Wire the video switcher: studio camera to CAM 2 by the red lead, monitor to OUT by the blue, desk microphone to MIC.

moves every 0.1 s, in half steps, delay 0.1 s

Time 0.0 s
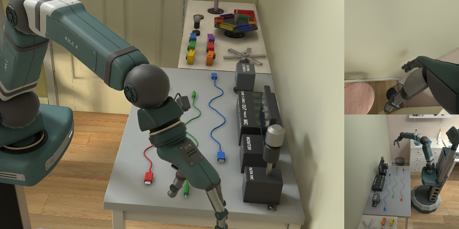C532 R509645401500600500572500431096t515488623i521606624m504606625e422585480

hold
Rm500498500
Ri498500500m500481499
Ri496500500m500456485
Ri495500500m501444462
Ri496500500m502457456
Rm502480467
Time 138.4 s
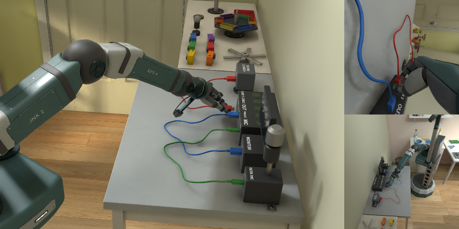C532 R539689564578563503496501600008t517531624i515563625m507546562e448612478

hold
R500500500500500500500
hold
hold
R498496499
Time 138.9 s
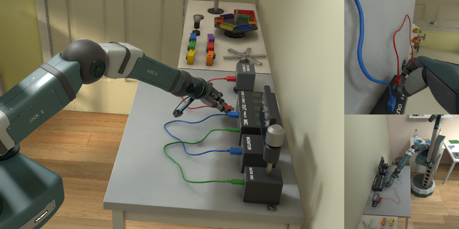C532 R539690564578563503496501600008t517531624i515563625m507546562e448612478

R498494499
R502494499
R504496499
R506498500
R506498500
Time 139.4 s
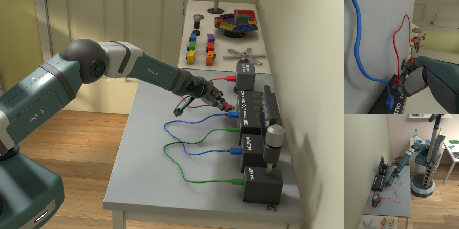C532 R540689564578563502496501600008t517531624i515563625m507546562e448612478

hold
R502498499
hold
hold
R504500501498500499500
R508500500
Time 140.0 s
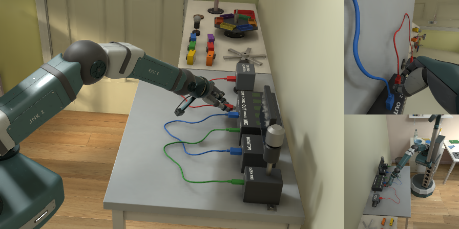C532 R541688564578563502496501600008t517531624i515563625m507546562e448612478

R511500499498500499500
R511500499498500499500
R509500498
R509500498t499507498
hold
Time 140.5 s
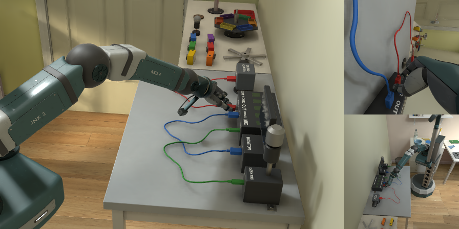C532 R543689564578562501496503600008t517531624i515563625m507546562e449614478

Rt499508498i501492498
Rt499510497i501490497
Rt499512497i502488497
Rt500514496i503486496
R504500495t500516495i503484495
R505500491500502500500t500516495i503483494
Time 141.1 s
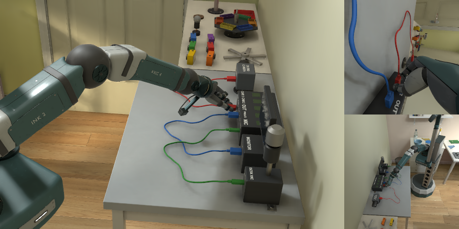C532 R543688564578562501496503600007t517532624i516563625m507546562e450615478

hold
hold
hold
R506502495t501522492i503476491
R508502494t501523491i503475490
R512502493t501524491i503474489
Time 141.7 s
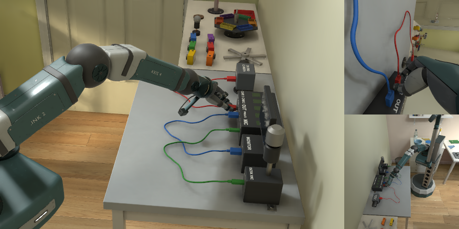C532 R543688563578562501497503600007t517533624i517563625m507546562e450614478

R514500494
R517500492500502500500
R517504492
R519504491
R521504492498502499500t498525490
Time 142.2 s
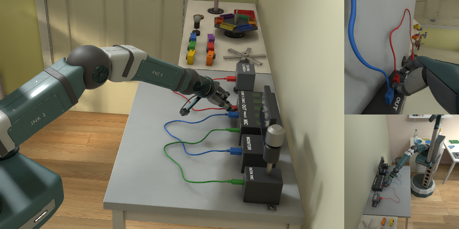C532 R545688563578562500498502600006t520532624i523562625m507546562e450615477

R524504490
R526506489500502500500
hold
hold
R519506493
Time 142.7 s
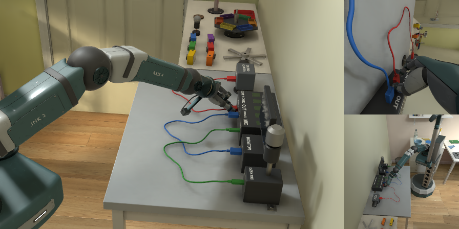C532 R545688563578563500498502600006t520532624i524562625m507546562e451616477

R514506494498500499500
R510506495
R507506496
R505506497498500499500
hold
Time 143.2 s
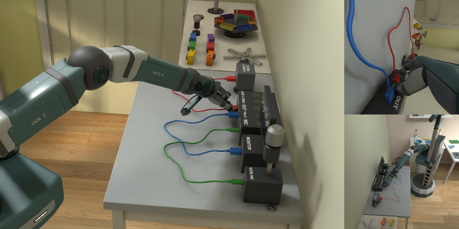C532 R545688563578563500498502600006t520532624i524561625m507546562e450616477

hold
R511504499498500499500
R512502501
R515502500
R518502497t499527489i496478491
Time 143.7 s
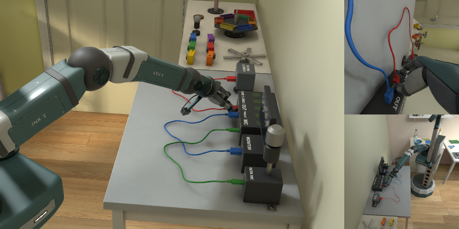C532 R545688563578563500498502600007t520530624i523560625m507546562e450616478

R521504494
R523504494500502500500
R526500495i503477490
R526500495
R527500493501502498500
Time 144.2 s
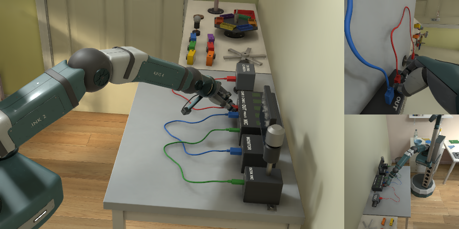C532 R546688563577563499498503600006t519532624i519561625m507546562e451617478

hold
R520504495
R515504498
R511504499501500498500
R507504498
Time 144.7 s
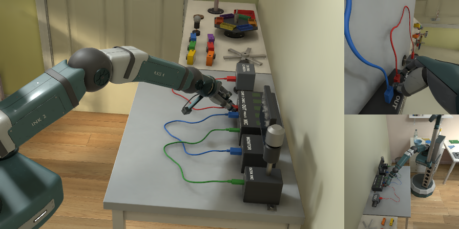C532 R546688563577563499498503600006t520533623i521562625m507546562e451617477

R506504500501500498500
hold
hold
R504502499500500500500t498519494i498481493
R498502499t498513497i498486496
R498502499t500504499i500496499
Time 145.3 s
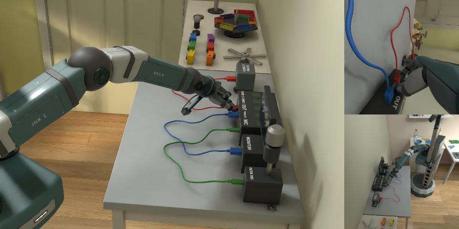C532 R545688563578563500498503600006t519532624i519562625m507546562e451616477

Rt502500499i503501500
Rt503500499i503501500
hold
hold
R498500499i501499500
R498488499
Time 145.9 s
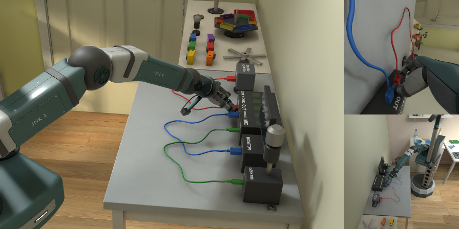C532 R545688563578563500498503600010t519530624i520564625m507546562e450616477

R494474500t501498500i502503500
R477462500502498501500t500497500i501503500
R456456500503498503500t500496500m500500501
R437448500513504512500t498496500i497502500m500499505
R429442502522512523500t497497500i497502500m500498507
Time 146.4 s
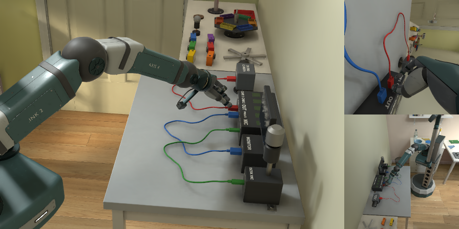C532 R540682563577563502497501600014t520528624i521567625m507546562e447608476

R429444502527518529500t497498501i497502500m499498507
R434450504530520532500t497498501i497502500m499499507
R438456505530522534500i497501500
R441458503530522534500
R451466502525518528500m500500502
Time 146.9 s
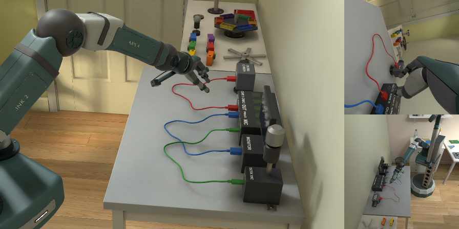C532 R522668564560579509514478597017t516524625i517569625m506543572e437592471

R462474501519514522500
R479486502511508514500
hold
hold
R500500500
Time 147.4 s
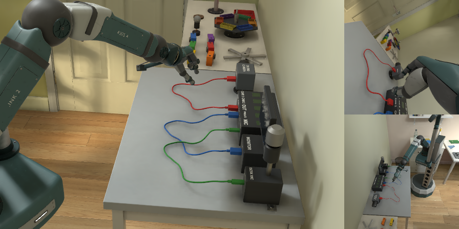C532 R513663565547587515529468590018t516523625i516570625m506543574e433586468

hold
hold
hold
hold
hold
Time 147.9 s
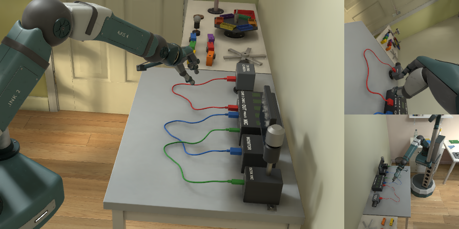C532 R513663565547587515529468590018t516523625i516570625m506543574e433586468

hold
hold
hold
hold
hold
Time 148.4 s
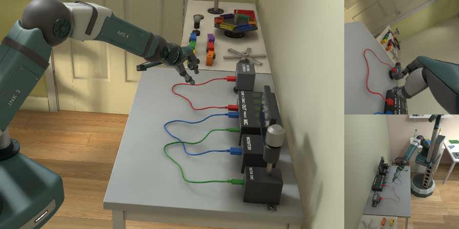C532 R513663565547587515529468590018t516523625i516570625m506543574e433586468

done
